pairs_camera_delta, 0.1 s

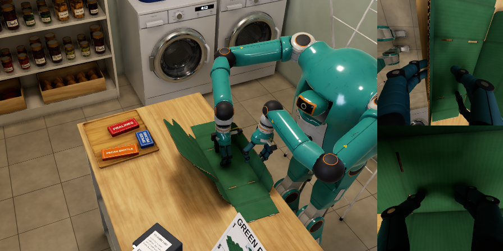R 133 125 1655, 0 76 65, 34 61 -72, 59, tips 0 -38 145, 12 38 146, -12 38 146. L 255 129 1569, -19 79 59, -91 8 -40, 41, tips 0 29 145, 12 -28 147, -12 -29 147. Base. Camera 2044, 0 -76 -65

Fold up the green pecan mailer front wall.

R: position x=+0 y=+7 z=+8 rotation rx=+0.6 ry=-0.2 rz=-0.3 grip=+4 thumb thumb_x=+0 thumb_y=+0 thumb_z=+1 index index_x=+0 index_y=+3 index_z=+1 middle middle_x=+0 middle_y=+4 middle_z=+2 | L: position x=-25 y=+6 z=-7 rotation rx=+0.0 ry=+0.0 rz=+0.0 grip=-17 thumb thumb_x=+0 thumb_y=+1 thumb_z=+0 index index_x=+0 index_y=+5 index_z=-1 middle middle_x=+0 middle_y=+7 middle_z=-1 | base forward=+0 left=+0 turn_left=+0.0
